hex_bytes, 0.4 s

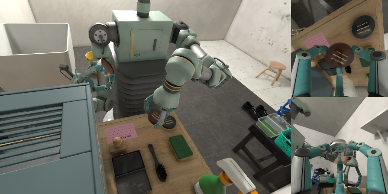R -118 310 463, 76 -64 12, 31 20 -93, 61, tips 0 -37 145, 34 20 146, -33 21 146. L 93 448 370, -15 99 -2, 89 14 42, 67, tips 0 42 146, 35 -21 146, -35 -21 146. Camera 562, 7 68 73, 99 -11 0

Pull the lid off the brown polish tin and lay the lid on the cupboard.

800800800800800800AD28008008008008008008008008007428AEB2F6E37C88BEA25800800800800800800800800800
